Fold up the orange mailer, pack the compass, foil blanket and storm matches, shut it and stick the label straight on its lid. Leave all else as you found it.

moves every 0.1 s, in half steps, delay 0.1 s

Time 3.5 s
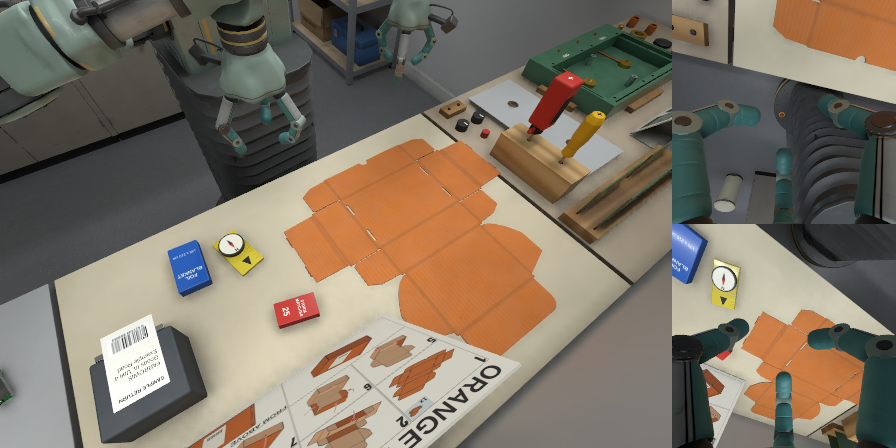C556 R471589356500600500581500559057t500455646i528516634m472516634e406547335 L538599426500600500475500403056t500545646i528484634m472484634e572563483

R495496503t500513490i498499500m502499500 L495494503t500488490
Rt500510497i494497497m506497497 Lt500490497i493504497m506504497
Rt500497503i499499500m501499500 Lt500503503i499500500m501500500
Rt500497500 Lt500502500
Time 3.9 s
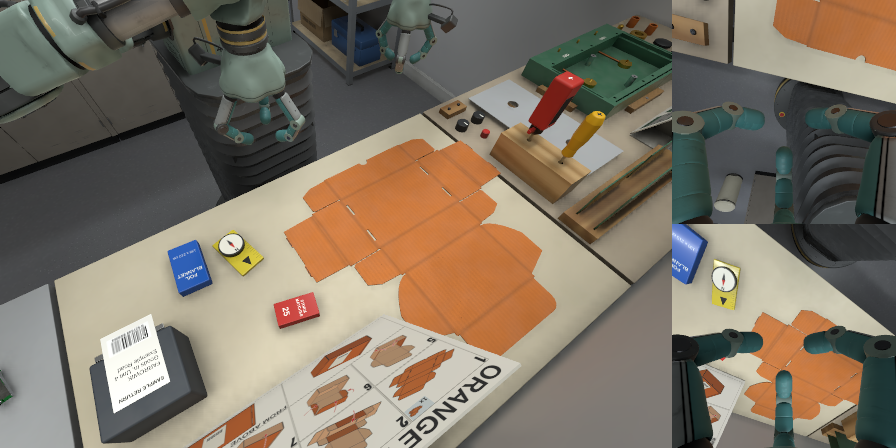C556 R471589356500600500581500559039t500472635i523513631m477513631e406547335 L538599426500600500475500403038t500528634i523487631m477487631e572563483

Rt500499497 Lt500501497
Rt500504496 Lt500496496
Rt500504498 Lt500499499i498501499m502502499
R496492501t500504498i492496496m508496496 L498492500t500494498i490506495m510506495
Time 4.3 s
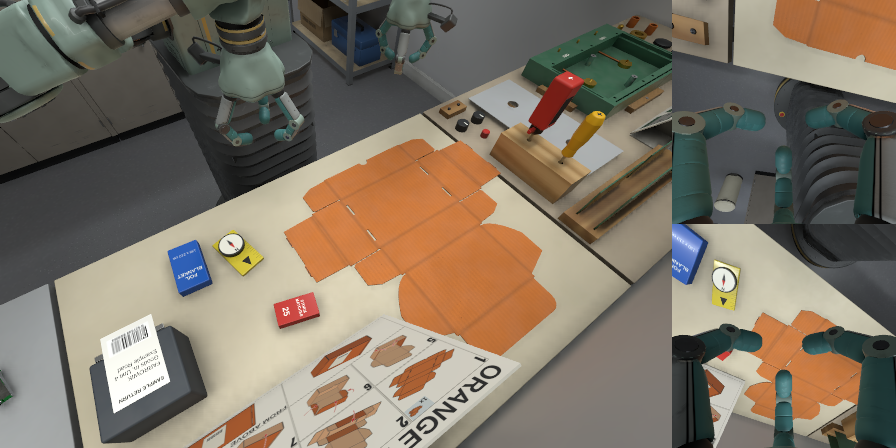C556 R471589357500600500581500559042t500469633i524514632m476514632e406547335 L538599426500600500475500403041t500530633i524486632m476486632e572563483

R496480501t500502499i498499499m502499499e500484500 L498480500t500497500i499501500m501501500e501486494
R496462501i501501501m499501501e502466500 L498462500t500499500i503499502m497498502e501468494
R498444500e502450500 L496446501e501450494
R498440500t500499501e502444500 L496440501i503498501e501442496
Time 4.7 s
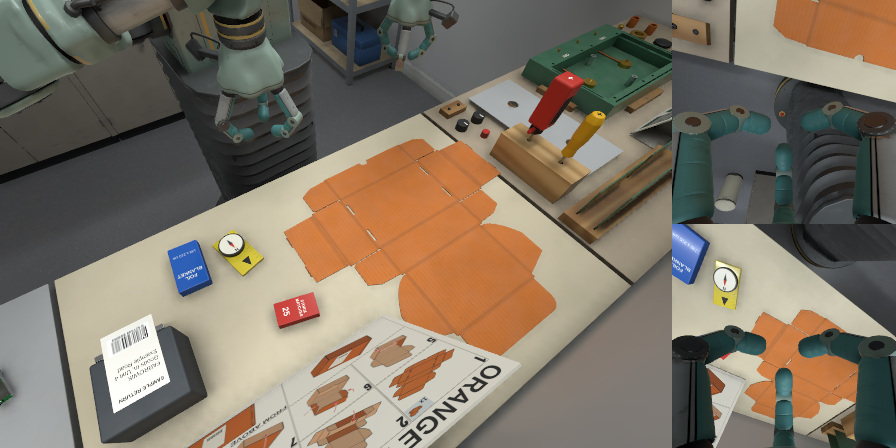C556 R471585356500600500581500558037t500473632i522513632m478513632e406542335 L538595426500600500475500403036t500527633i522487632m478487632e572558483

R497444503e502446500 L496444501m499499500e501444496
R497460503e502460500 L498458500
hold
R498492500
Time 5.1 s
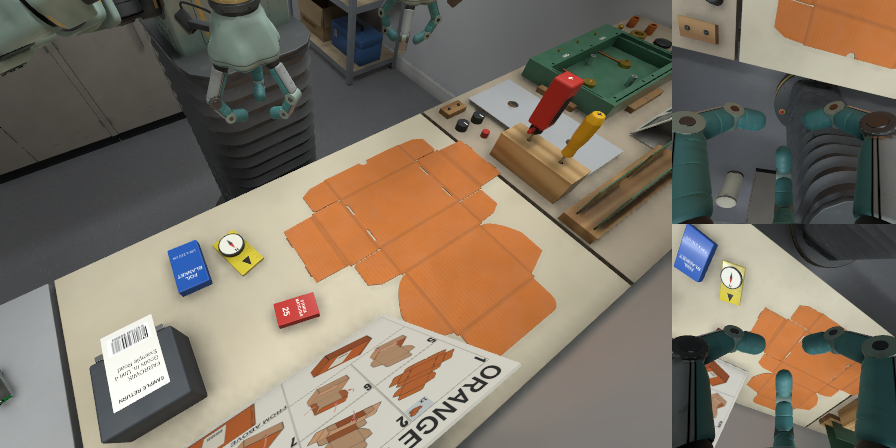C556 R470577357500600500581500559040t500472633i524514633m476514633e406535335 L538587426500600500475500403040t500528633i524486632m476486633e572551483

hold
hold
hold
hold
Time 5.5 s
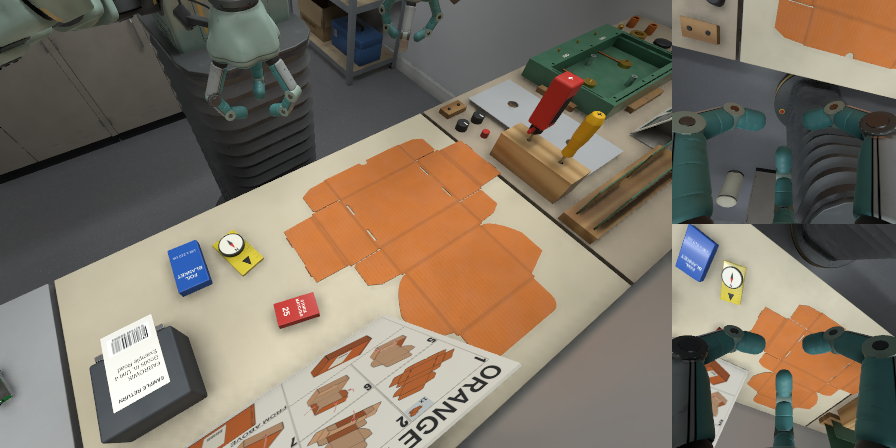C556 R471577356500600500581500559040t500472633i524514633m476514633e406535335 L538587426500600500475500403040t500528633i524486632m476486633e572551483

B501503499
B505513497
B510527494
B516540491
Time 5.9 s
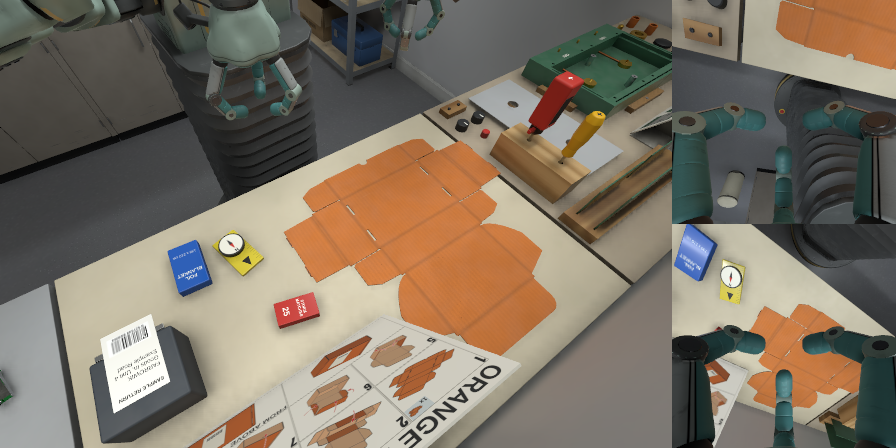C556 R473576357501600501582499558040t500472633i524514633m476514633e410535337 L541586426501600500474500403040t500528633i524486632m476486633e578551483

B519548489
B520552488
B519550488
B517542490
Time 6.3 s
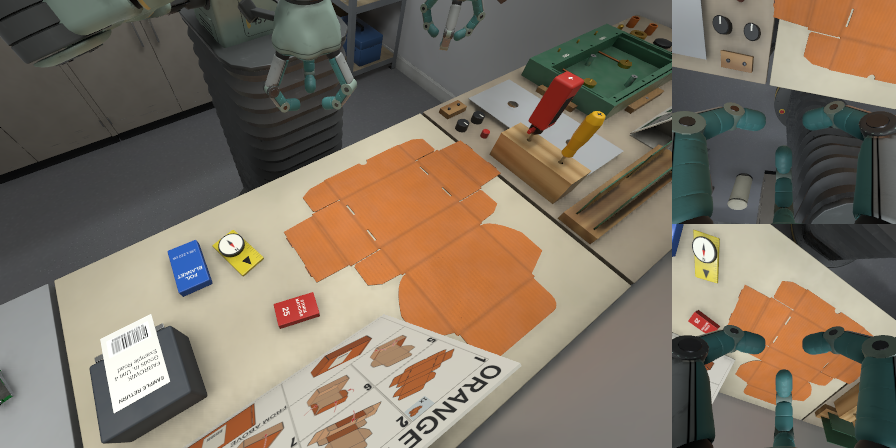C556 R493577362499600500583500555040t500472633i524514633m476514633e425535342 L563587428499600500472500404040t500528633i524486632m476486633e595551484

B512530493
L483492498 B506515496
hold
hold
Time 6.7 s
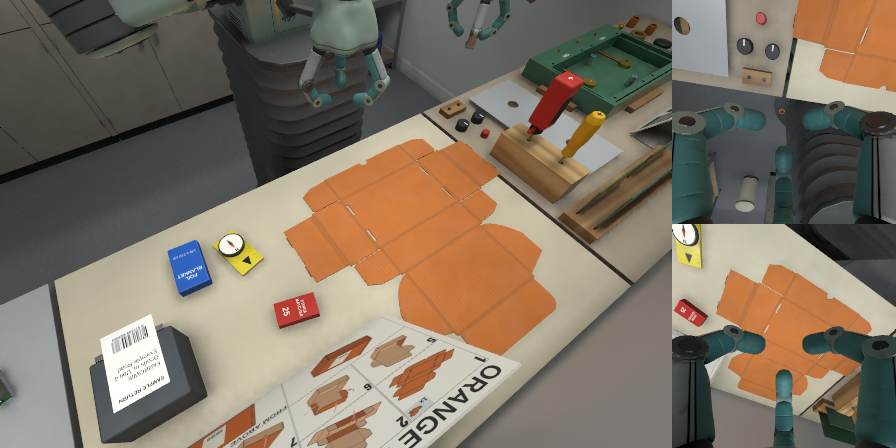C556 R502576363500600500584500554040t500472633i524514633m476514633e434535345 L573587429499600500470500405040t500528633i524486632m476486633e609550483

hold
hold
hold
hold
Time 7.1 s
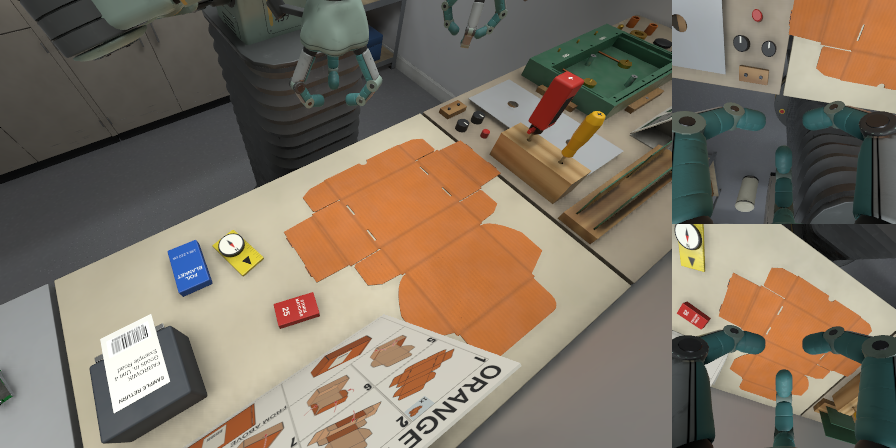C556 R501576363500600500584500554040t500472633i524514633m476514633e435535346 L572586429500600500470500405040t500528633i524486632m476486633e609551484

hold
hold
hold
hold
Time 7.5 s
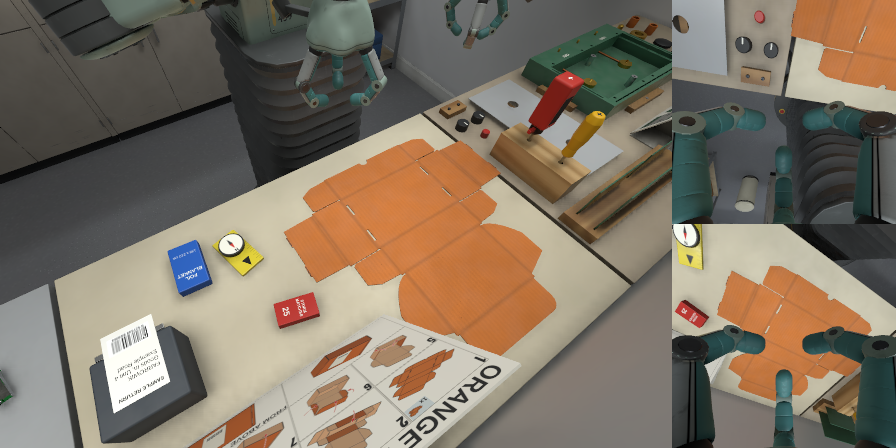C556 R501576363500600500584500554040t500472633i524514633m476514633e435535346 L572586429500600500470500405040t500528633i524486632m476486633e609551484

hold
hold
R503512487 L503506485500482502500
R507530470501500498500 L504516466500464502500
